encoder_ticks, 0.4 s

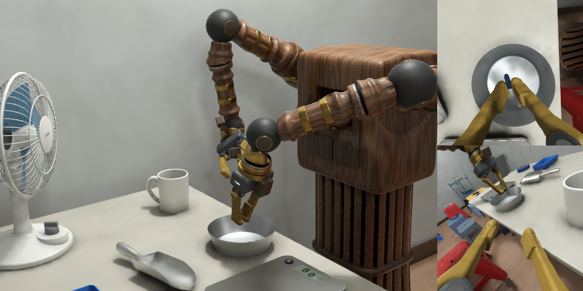R joints 125 2 -4 135 -58 82 30, 406 -95 90, 55 79 -27, 55 -58 -60, 40. L joints 109 31 57 83 124 54 -43, 554 142 69, 6 -33 -94, -98 -18 0, 6. Torso joints 240. Camera 1210 1068 567, -52 -80 -28, -83 56 -4
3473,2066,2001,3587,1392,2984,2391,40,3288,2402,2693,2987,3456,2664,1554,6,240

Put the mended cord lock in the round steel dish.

3474,2065,2001,3586,1392,2983,2393,40,3284,2308,2627,2942,3403,2715,1615,0,240
